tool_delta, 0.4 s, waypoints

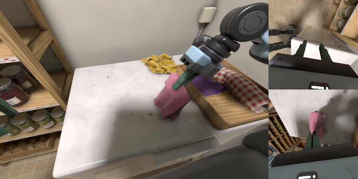R 145 264 253, -48 87 -11, 85 49 21, 2. L -327 260 126, -1 100 0, -26 0 96, 44. Base. Camera 392, 0 74 67, 100 0 0

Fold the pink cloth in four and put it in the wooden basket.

R481520471494500501498 L500500500500500500500 B500500500
